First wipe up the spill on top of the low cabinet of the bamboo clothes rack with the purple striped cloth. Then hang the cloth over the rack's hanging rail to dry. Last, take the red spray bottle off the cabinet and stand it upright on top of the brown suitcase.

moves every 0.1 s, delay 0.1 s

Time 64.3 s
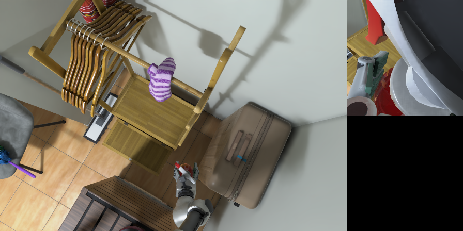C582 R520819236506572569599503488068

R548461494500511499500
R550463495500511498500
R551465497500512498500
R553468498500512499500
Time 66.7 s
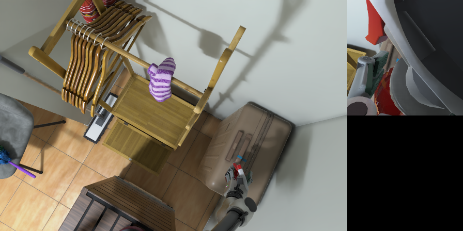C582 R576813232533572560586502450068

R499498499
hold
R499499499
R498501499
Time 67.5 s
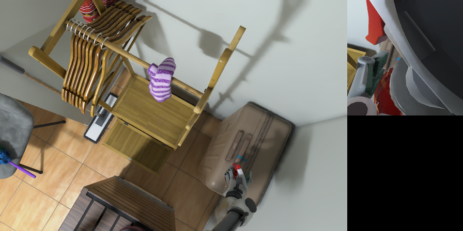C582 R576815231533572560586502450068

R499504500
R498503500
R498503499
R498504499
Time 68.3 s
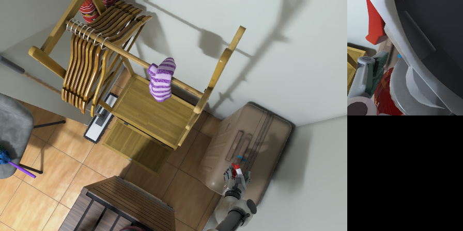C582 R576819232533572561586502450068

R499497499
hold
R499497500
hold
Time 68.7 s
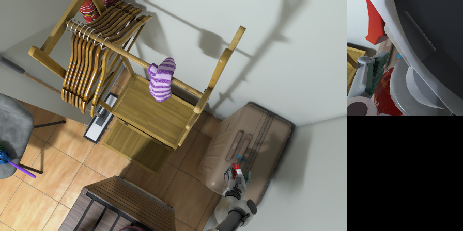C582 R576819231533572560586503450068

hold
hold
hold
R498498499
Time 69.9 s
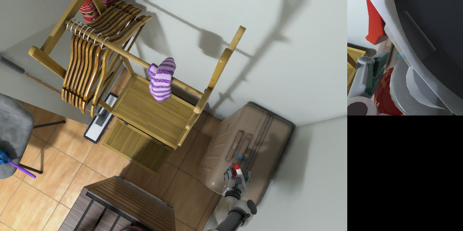C582 R576819231533572561586503450068

hold
hold
R498498500
R498498500500500500540
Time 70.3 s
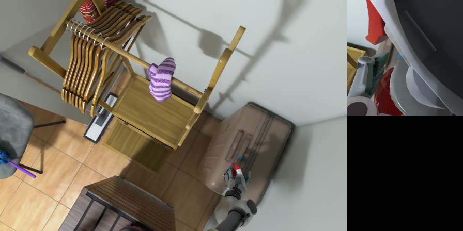C582 R576819231533572560586502450068

R498498500500500500540
R499498500500500500540
R499498500500500500540
R499498500500500500540
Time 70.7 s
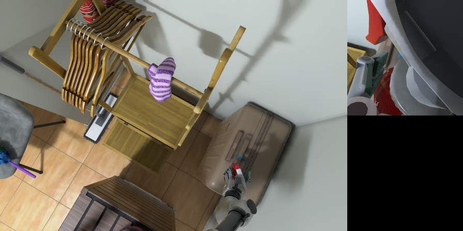C582 R576819231533572561586502450075

R498498499500500500527
hold
hold
R499499500
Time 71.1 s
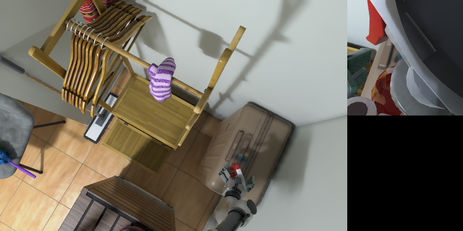C582 R576819231533572561586503450112

hold
hold
R495497493
R491496484
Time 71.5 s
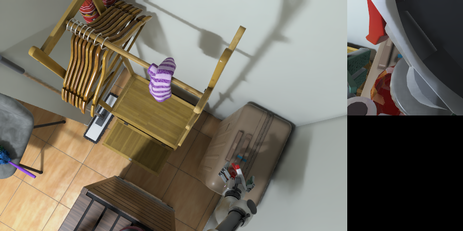C582 R576819231533572561586503450112

R487492476
R485489472
R484482472
R485477472
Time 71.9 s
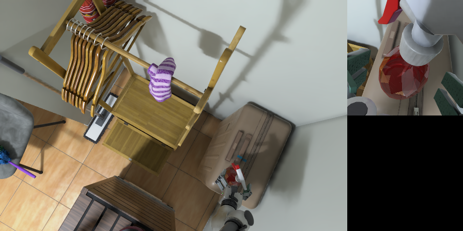C582 R571816222533572561586503450112

R484473472
R484471472
R486474476
R489479481
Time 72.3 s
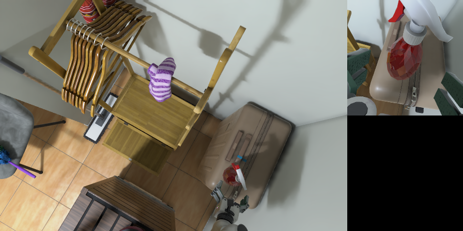C582 R565806211533572561586503450112

R493488489
hold
hold
hold
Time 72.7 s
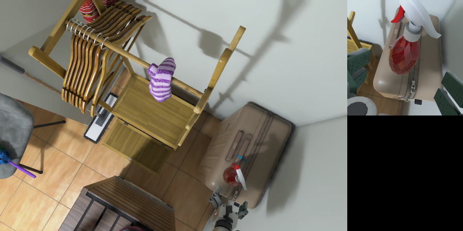C582 R563802207533572561586503450112

R498498500
hold
hold
hold
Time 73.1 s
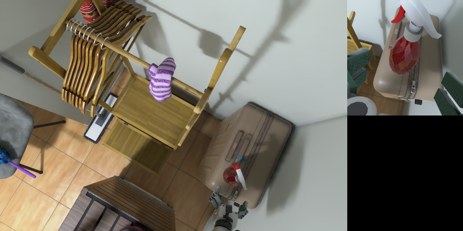C582 R562802208533572561586503450112

hold
hold
hold
hold
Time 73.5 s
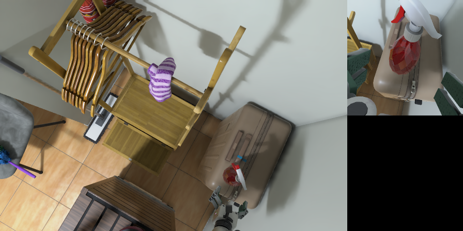C582 R562802208533572561586503450112

hold
hold
hold
hold
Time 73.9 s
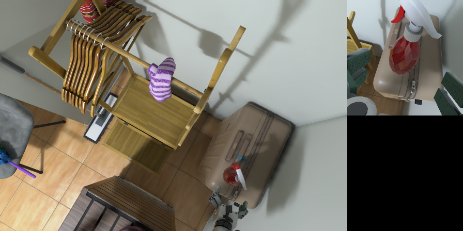C582 R562802208533572561586503450112

hold
hold
hold
hold
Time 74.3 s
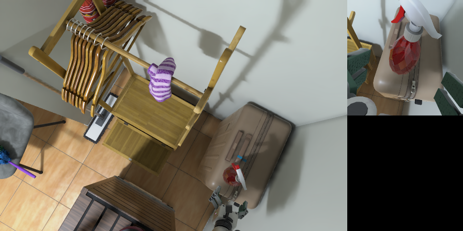C582 R562802208533572561586503450112

done
